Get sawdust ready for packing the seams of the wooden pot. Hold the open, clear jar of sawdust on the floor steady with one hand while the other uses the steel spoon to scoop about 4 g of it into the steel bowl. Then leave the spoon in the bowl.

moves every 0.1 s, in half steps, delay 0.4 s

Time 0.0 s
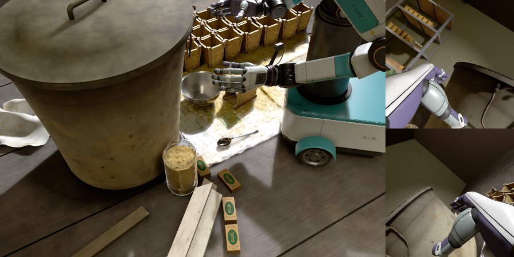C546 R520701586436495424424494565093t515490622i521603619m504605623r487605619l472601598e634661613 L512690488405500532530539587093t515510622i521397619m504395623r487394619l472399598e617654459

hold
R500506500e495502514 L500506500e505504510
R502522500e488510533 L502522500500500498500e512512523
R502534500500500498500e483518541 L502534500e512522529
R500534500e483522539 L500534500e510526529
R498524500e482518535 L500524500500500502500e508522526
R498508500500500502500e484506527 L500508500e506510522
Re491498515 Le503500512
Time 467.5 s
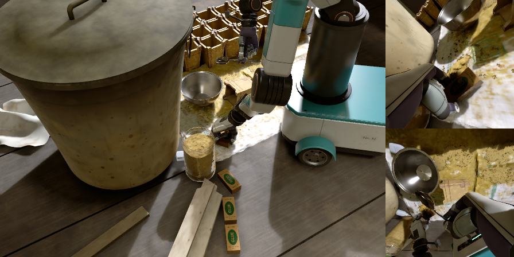C546 R536747574477530407516595527000t516541621i524554621m506555623r492529564l483531556e580654659 L517797512506598484589487455036t515481622i524429623m506429622r492472565l484469557e544683457

hold
hold
hold
hold
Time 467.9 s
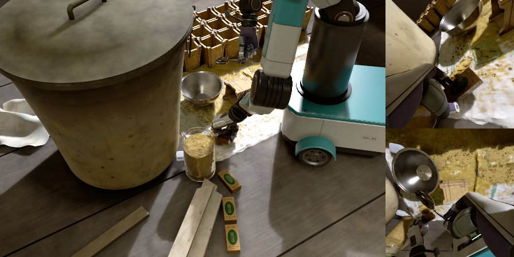C546 R536747574477530407516595527000t516541621i524554621m506555623r492529564l483531556e580654659 L518790511505599483586488450036t515481622i524429623m506429622r492472565l484469557e543679451

hold
L500496504504506504500
L501492508511512507500
L501488512515516509500
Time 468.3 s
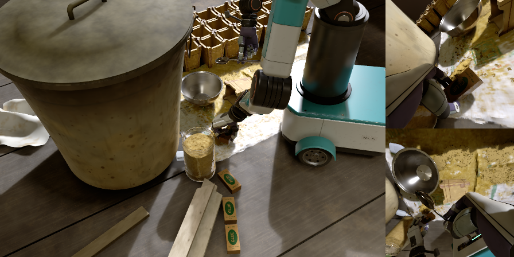C546 R535747574477530407516595527000t516541621i524554621m506555623r492529564l483531556e579654659 L518790511505598483585487450036t515481622i524429623m506429622r492472565l484469557e543679451

L501486516517522511500
L503486518519524513500
L503486516521524513500
L501486518521524513500
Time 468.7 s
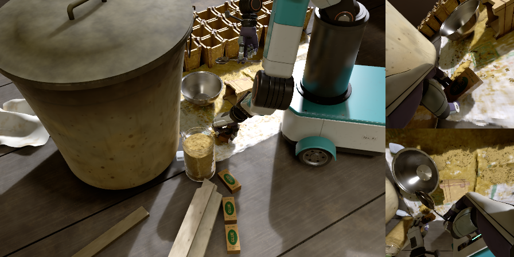C546 R536747574477530407516595527000t516541621i524554621m506555623r492529564l483531556e579653659 L518789512501599488583493444036t515481622i524429623m506429622r492472565l484469557e544678449

L501486516521526513500
L499486514519526513500
L497486514517528511500
L493488511511530511500
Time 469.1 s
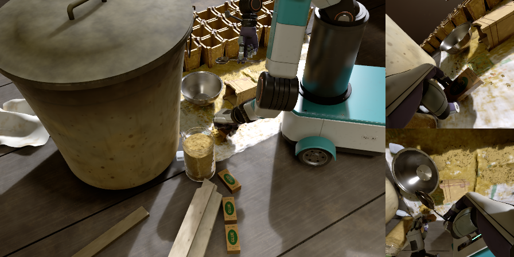C546 R536747574477530407516595527000t516541621i524554621m506555623r492529564l483531556e580653659 L518786517491599504571509430036t515481622i524429623m506429622r492472565l484469557e546677447

R500500496 L486490503503532510500
R501504480502502498500 L482494497497534508500
R499510462506504496500m499495497 L480496495493532509500
R500516440510506493500 L479496493488532507500
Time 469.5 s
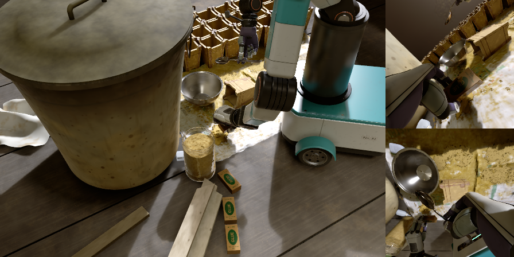C546 R536747574477530407516595527000t516541621i524554621m506555623r492529564l483531556e580654659 L517783520484597519554525419036t515481622i524429623m506429622r492472565l484469557e545676446

R498520422511508491500 L479498491486530505500
R498522412513510491500e530578422 L475504490480526503500
R497526410513512491500e547584400 L473508488474522500500
R498536412513512491500e550580384 L471512486472516498500
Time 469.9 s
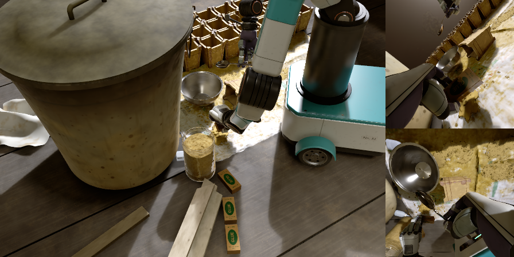C546 R536749568476533409519594529000t516541621i524554621m506555622r492529564l483531556e580657656 L513782520483596520531524408036t515481622i524429623m506429622r492472565l484469557e534673445

R494546420515510491500e545570374 L475514486470514496500
R496562438516510495500e541556373 L477516486468514496500e553530514
R495578456516510499500e537540377 L475516482468512496500
R496588472514508501500e518528392 L478518479466512496500
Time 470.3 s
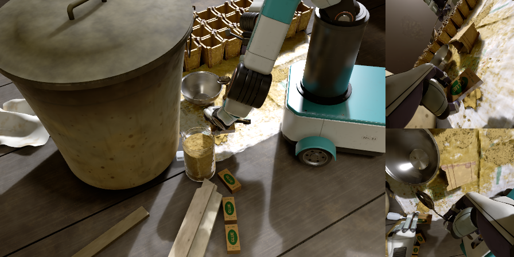C546 R535755549472543414528589536000t515541621i524554621m505555622r492529564l483531556e587673640 L507784517484598507512509401036t515481622i524429623m506429622r492472565l484469557e528671446

R495590482514506501500e496520416 L475516484468512498500
R493582488512506501500e488516423 L477516486470510498500
R493568488510506501500e487512431 L479512487474510498500
R497548492508504501500 L485508491482508499500
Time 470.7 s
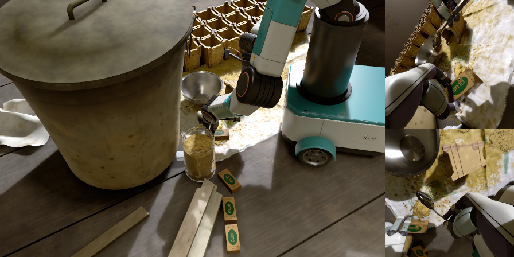C546 R533771537468553422534584543000t515541621i524554621m505555622r492529564l483531556e595686613 L502787512486598484502485401036t515481622i524429623m506429622r492472565l484469557e535676449

R498530496506502502500 L492506495488504499500
R498514498
hold
hold
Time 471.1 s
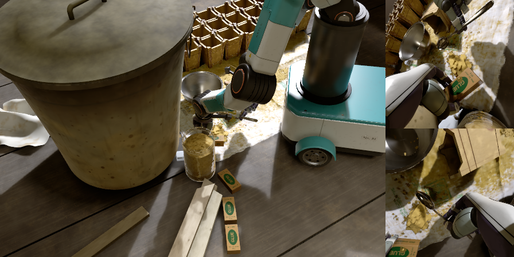C546 R532788534464559428535580548000t515541621i524554621m505555622r492529564l483531556e593689595 L497790509485593465494464407036t515481622i524429623m506429622r492472565l484469557e532678456

hold
hold
hold
R498512500506500496500
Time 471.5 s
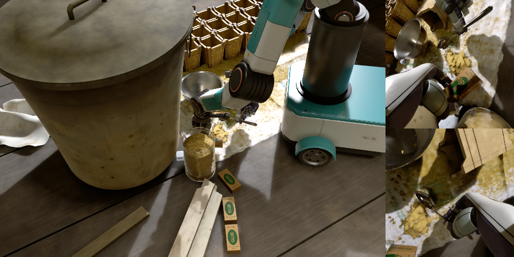C546 R532791534464560429535580549000t515541621i524554621m505555622r492529564l483531556e591690591 L497791508486591462493461408036t515481622i524429623m506429622r492472565l484469557e531679458

R496522500509498491500 L500502500500502500500
R496522494507492491500 L500512500500506500500
R499516492508484493500 L498522502500508500500
R501508484504476498500 L500522502500508500500
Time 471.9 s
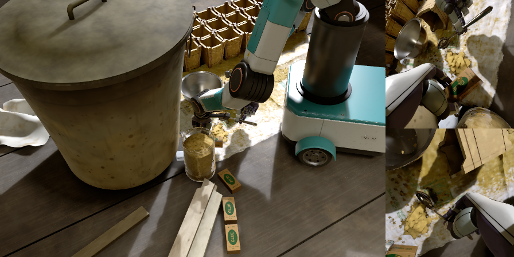C546 R532791534464561429535579550000t515541621i524554621m505555622r492529564l483531556e591690592 L497791508486591462493461408036t515481622i524429623m506429622r492472565l484469557e531679458

R504502478500470500500 L502518502500508500500
R504500476494472500500 L505510508504504500500
R502498474486476501500 L511502517508502499500
R502498472478480500500 L515500519510500499500
